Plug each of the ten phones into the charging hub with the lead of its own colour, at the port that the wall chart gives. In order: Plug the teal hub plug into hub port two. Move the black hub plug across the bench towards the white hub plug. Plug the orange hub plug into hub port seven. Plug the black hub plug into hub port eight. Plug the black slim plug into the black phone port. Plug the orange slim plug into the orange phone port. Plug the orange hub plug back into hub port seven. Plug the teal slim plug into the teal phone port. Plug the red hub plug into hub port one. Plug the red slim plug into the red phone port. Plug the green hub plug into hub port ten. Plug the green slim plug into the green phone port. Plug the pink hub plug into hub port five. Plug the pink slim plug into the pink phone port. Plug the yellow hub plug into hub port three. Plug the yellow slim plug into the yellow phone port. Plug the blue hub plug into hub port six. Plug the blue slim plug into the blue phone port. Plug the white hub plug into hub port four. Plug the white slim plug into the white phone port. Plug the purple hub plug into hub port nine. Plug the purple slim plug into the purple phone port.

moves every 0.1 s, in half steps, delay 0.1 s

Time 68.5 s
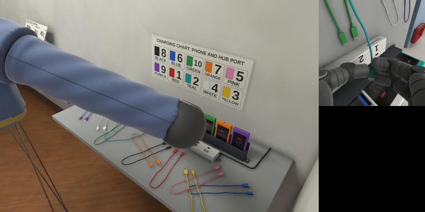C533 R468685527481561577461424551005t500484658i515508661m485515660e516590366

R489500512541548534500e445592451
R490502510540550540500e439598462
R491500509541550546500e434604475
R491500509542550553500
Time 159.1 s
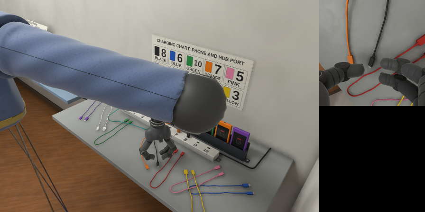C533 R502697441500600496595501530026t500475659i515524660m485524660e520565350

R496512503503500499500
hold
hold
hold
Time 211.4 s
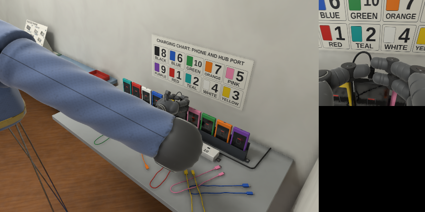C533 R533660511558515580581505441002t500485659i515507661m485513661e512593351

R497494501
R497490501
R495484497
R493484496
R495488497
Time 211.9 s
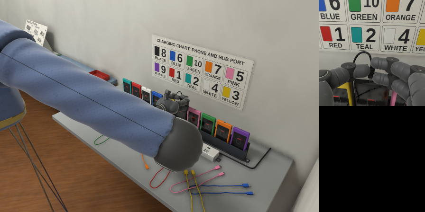C533 R533659511558515580581505441002t500485659i515507661m485513661e512592350

hold
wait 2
R496496500
R496498500
R495502497
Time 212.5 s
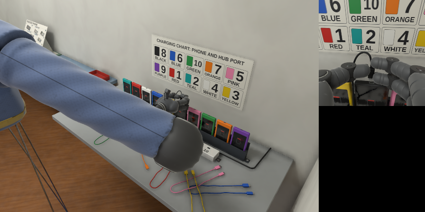C533 R532658510558515580581505441002t500485659i515507661m485513661e512592350

R495506497
R495506497
R497504501
R499504502
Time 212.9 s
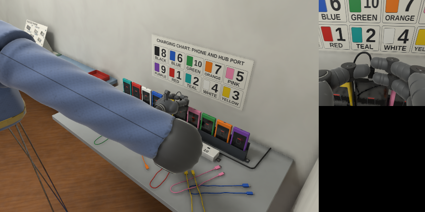C533 R532659510558515580581505441002t500485659i515507661m485513661e512592350

R498502504
R498502504
hold
R496496500
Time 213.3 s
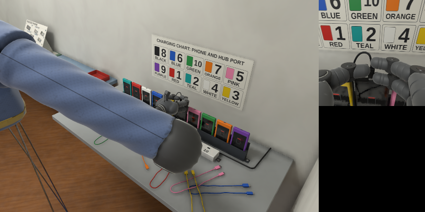C533 R532660510558515580581505441002t500485659i515507661m485513661e512593350

R496498498
hold
hold
hold
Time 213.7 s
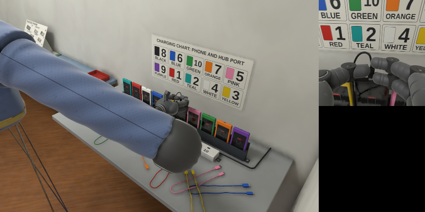C533 R532660510558515580581505441002t500485659i515507661m485513661e512593350

hold
Rt500512493i500490494m500488494
R498502499t500518488i500485490m500483490
R498510499t500522485i500481487m500480488
R496518498
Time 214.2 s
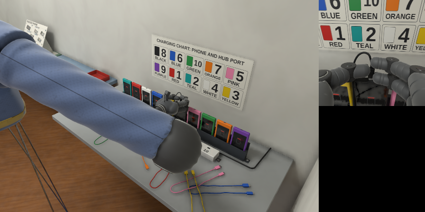C533 R532660510558514580581505441002t500485659i515506661m485513661e512593350

R496522498497500501500
R499522497498500504500
R502522496502500505500t500523484
R498520499495500502500
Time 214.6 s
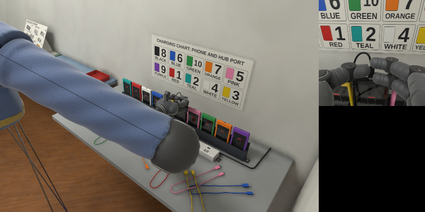C533 R532661510558514580581506441001t500485659i515506661m485513661e511594350

R495518502485500494500
R494516503483500493500
hold
hold
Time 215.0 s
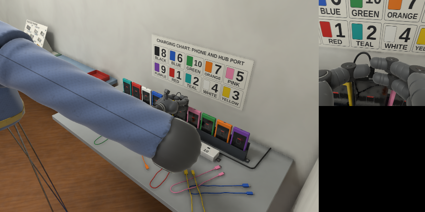C533 R532661511558519579581500441001t500485659i515506661m485513661e512592350

hold
R495512497t500521485i500483488
R495508497t500519488i500485490m500483490
R496506500t500517489i500486491m500484491
R496502500t500516490i500488492m500485492
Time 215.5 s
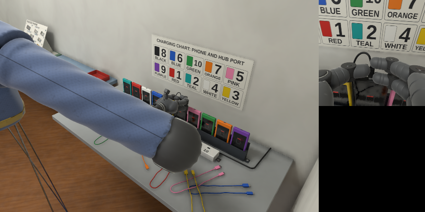C533 R532661510558519579581500441001t500485659i515506661m485513661e512592350

R494498499t500515491m500486492
R494496499t500514492i500489493m500487493
R496492500
R496488500t500513492i500490493
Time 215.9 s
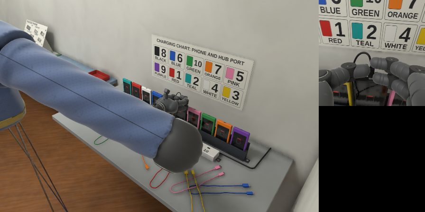C533 R532661510558519579581500441001t500485659i515506661m485513661e512592349

R494484499t500510494i500492495m500490495
R492484498t500510495
R493488496
Rt500509495
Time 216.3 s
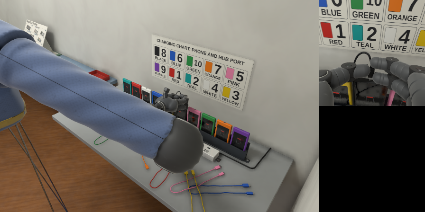C533 R531658510558519579581500441001t500485659i515506661m485513661e512591348

R497496501
hold
hold
hold
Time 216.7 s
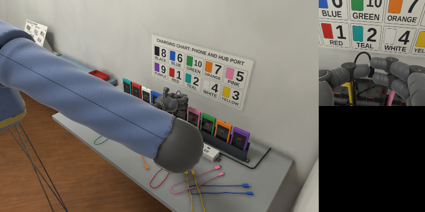C533 R531658510558519579581500441001t500485660i515506661m485513661e512591348

R496498498
R499504497499498502500
R502508496500496504500
R501506498
R500504500
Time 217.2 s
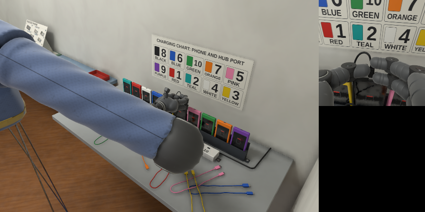C533 R532659510557520580581501442001t500485660i515506661m485513661e512590347

R498502504
R498500504
R499500502e503496506
R499500502
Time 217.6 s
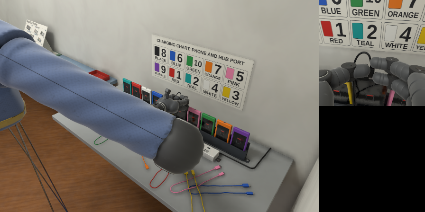C533 R532660510556521580582502442001t500485660i515506661m485513661e512590347

R499502502
R499502502
R497496501t500511494
Rt500511493i500491494m500489494
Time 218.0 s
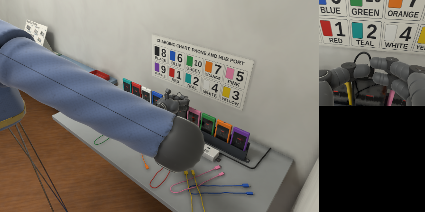C533 R533661510556520580582502442001t500485660i515506661m485512661e512590348

hold
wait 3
R496494500
R496490500
R496486498
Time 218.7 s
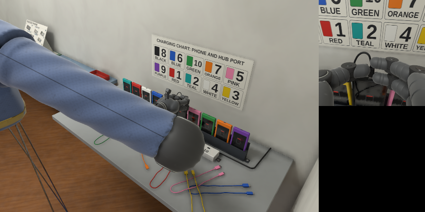C533 R532660510556521580582502442001t500485660i515506661m485512661e512590348

R495484497
R493488496
hold
hold
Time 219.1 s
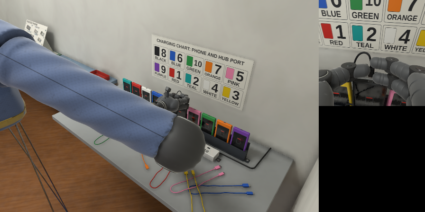C533 R532658510556521580582502442001t500485660i515506661m485512661e512589347

hold
R497498501498500504500
R497502501497502510500
R497504501496502511500
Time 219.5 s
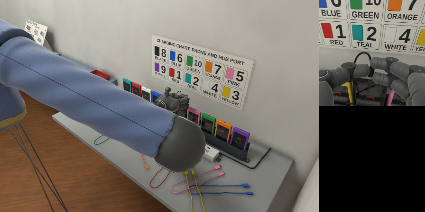C533 R532658510556522580582503442001t500485660i515506661m485512661e513588347

R497504501
R497502501
R499500502
R498500504
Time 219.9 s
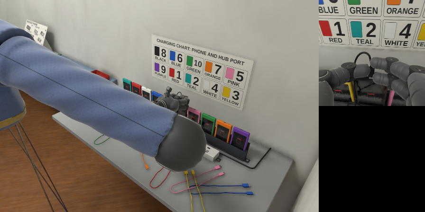C533 R532660510556526579581505442001t500485660i515506661m485512661e513587346

R498500504
R498500504
R499500502
hold
